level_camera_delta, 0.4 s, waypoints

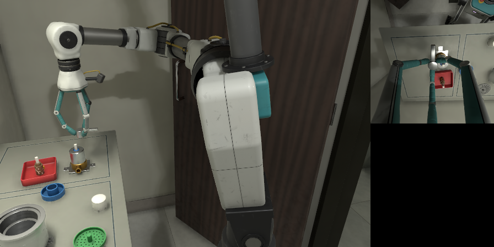R -334 437 841, -1 100 0, -29 0 -96, 22, tips 0 -15 199, 15 9 199, -16 10 199. Base. Camera 548, 0 44 90, 100 0 0

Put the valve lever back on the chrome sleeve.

R491502462500501500485t500515495i480488491m520488492 B500500500
